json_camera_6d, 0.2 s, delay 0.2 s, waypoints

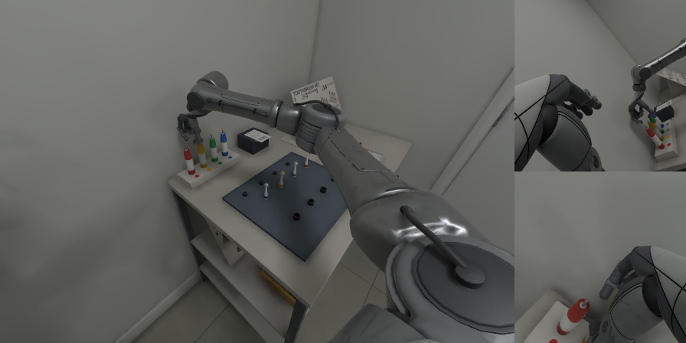R -245 -111 764, -7 85 52, -82 -35 45, 17, tips 16 27 122, 18 74 123, 7 47 79, -11 44 71. L -460 9 285, 21 22 95, -29 95 -16, 104, tips 9 10 133, 25 -112 135, 6 -113 135, -11 -113 131. Base. Head -32 37. Camera 550, 0 -80 -61
{"right": {"position": [-0.245, -0.111, 0.764], "rotation": [-0.563, 0.400, -0.723, -0.824, -0.346, 0.449], "gripper": 0.017, "thumb": [0.016, 0.027, 0.122], "index": [0.018, 0.074, 0.123], "middle": [0.007, 0.047, 0.079], "ring": [-0.011, 0.044, 0.071]}, "left": {"position": [-0.460, 0.009, 0.285], "rotation": [0.935, 0.242, -0.260, -0.288, 0.945, -0.155], "gripper": 0.104, "thumb": [0.009, 0.010, 0.133], "index": [0.025, -0.112, 0.135], "middle": [0.006, -0.113, 0.135], "ring": [-0.011, -0.113, 0.131]}, "base": [0.000, 0.000, 0.000], "head": [-0.560, 0.647]}

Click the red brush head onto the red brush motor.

{"right": {"position": [-0.148, -0.140, 0.761], "rotation": [-0.564, 0.399, -0.723, -0.823, -0.345, 0.452], "gripper": 0.018, "thumb": [0.016, 0.027, 0.122], "index": [0.018, 0.074, 0.123], "middle": [0.007, 0.047, 0.080], "ring": [-0.011, 0.044, 0.070]}, "left": {"position": [-0.459, 0.009, 0.285], "rotation": [0.935, 0.243, -0.259, -0.288, 0.945, -0.156], "gripper": 0.104, "thumb": [0.009, 0.010, 0.133], "index": [0.025, -0.112, 0.135], "middle": [0.006, -0.113, 0.135], "ring": [-0.011, -0.113, 0.131]}, "base": [0.000, 0.000, 0.001], "head": [-0.547, 0.645]}
